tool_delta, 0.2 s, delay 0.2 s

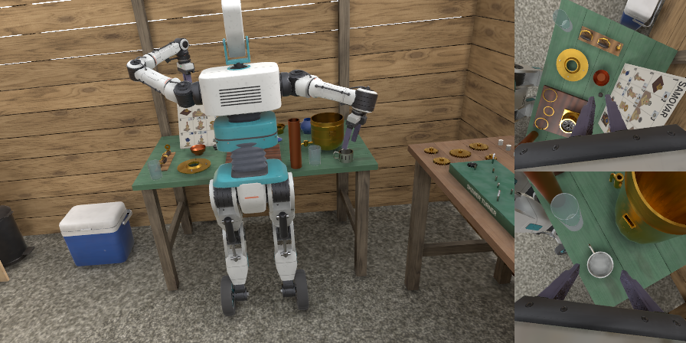R 384 779 1794, -21 97 15, 60 0 80, 94. L -416 524 2062, 0 100 0, -50 0 86, 24. Base. Camera 1619, -4 45 89, 100 10 0

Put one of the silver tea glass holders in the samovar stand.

R500499515497500512500 L500500500 B500500500
